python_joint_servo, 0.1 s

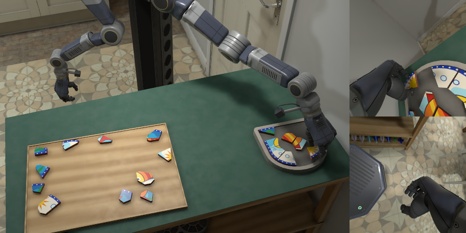R joints 87 -23 -23 79 -7 -57 -62, 171 -294 545, -56 0 -83, 83 0 -56, 32, tips 15 23 124, 21 70 125, 4 70 125, -12 70 122, -28 73 109. L joints 88 66 -36 32 34 -54 -20, 243 862 877, -16 11 -98, -59 -80 0, 18, tips 14 -24 125, 15 -70 125, 7 -45 62, -10 -43 56, -22 -42 51. Torso joints 570. Base. Camera 1218 882 1984, -59 -34 -74, -48 87 -2
right.servo_j([1.513, -0.396, -0.395, 1.375, -0.126, -0.988, -1.077])
right.gripper.move(0.032)
right.move_thumb(0.015, 0.023, 0.124)
right.move_index(0.021, 0.070, 0.125)
right.move_middle(0.004, 0.070, 0.125)
right.move_ring(-0.012, 0.070, 0.122)
right.move_little(-0.028, 0.073, 0.109)
left.servo_j([1.529, 1.153, -0.633, 0.556, 0.592, -0.945, -0.348])
left.gripper.move(0.018)
left.move_thumb(0.014, -0.024, 0.125)
left.move_index(0.015, -0.070, 0.125)
left.move_middle(0.007, -0.045, 0.062)
left.move_ring(-0.010, -0.043, 0.056)
left.move_little(-0.022, -0.042, 0.051)
torso.move(0.570)
base.move(0.000, 0.000, 0.000)

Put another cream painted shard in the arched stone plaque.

right.gripper.move(0.031)
right.move_little(-0.028, 0.072, 0.109)
left.servo_j([1.523, 1.160, -0.632, 0.541, 0.589, -0.939, -0.341])
left.gripper.move(0.002)
left.move_thumb(0.015, -0.035, 0.122)
left.move_index(0.016, -0.059, 0.123)
left.move_ring(-0.010, -0.043, 0.055)
left.move_little(-0.021, -0.041, 0.052)
